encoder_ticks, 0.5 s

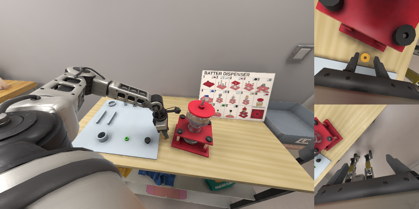R joints 117 48 -94 115 -67 97 -112, 366 -172 329, 0 0 -100, 0 -100 0, 110. L joints 78 62 -105 110 -103 52 -7, 413 233 48, 15 -23 -96, -84 -54 0, 44. Torso joints 467. Base. Head 39 39. Camera 107 54 531, 60 49 -63, 63 -78 0
3375,2594,983,3359,1286,3151,775,110,2930,2755,855,3295,878,2640,1970,44,467,0,0,2048,2490,2492

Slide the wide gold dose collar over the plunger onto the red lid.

3375,2594,983,3359,1286,3151,775,110,2918,2750,853,3284,870,2627,1969,44,467,0,0,2048,2490,2492
